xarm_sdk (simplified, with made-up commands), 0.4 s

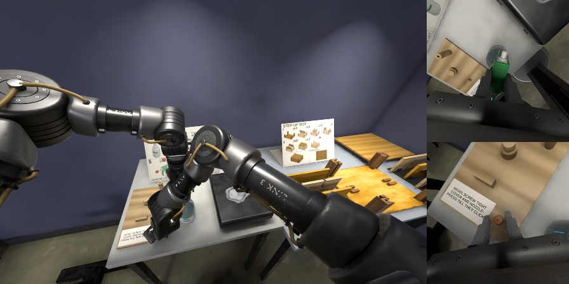R 462 153 860, 40 35 -85, 67 -74 0, 29. L 500 15 1044, 0 0 -100, -90 -43 0, 25. Base. Camera 135 -19 1507, 79 -18 -58, -23 -97 0
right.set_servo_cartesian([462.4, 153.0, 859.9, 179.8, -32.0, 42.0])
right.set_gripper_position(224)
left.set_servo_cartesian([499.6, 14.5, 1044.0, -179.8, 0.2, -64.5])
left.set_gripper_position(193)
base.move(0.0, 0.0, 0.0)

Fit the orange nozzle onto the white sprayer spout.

right.set_servo_cartesian([462.3, 152.9, 859.7, 179.8, -32.0, 42.0])
right.set_gripper_position(0)
left.set_servo_cartesian([499.6, 14.0, 1044.0, -179.8, 0.2, -64.5])
left.set_gripper_position(0)
